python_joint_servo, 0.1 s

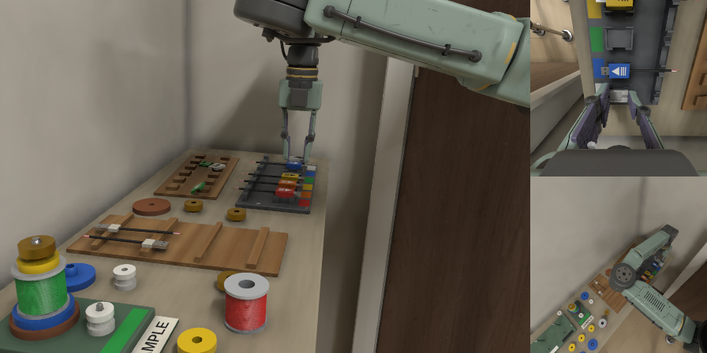R joints -19 104 93 108 77 83 -6, 615 -277 42, 0 0 -100, 99 14 0, 29. Torso joints 618. Base. Camera 420 617 276, 27 -91 -30, -96 -29 4
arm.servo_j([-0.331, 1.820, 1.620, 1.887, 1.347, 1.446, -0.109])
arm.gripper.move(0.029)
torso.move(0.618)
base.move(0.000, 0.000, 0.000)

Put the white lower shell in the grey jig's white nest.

arm.servo_j([-0.332, 1.818, 1.623, 1.888, 1.351, 1.443, -0.109])
arm.gripper.move(0.023)
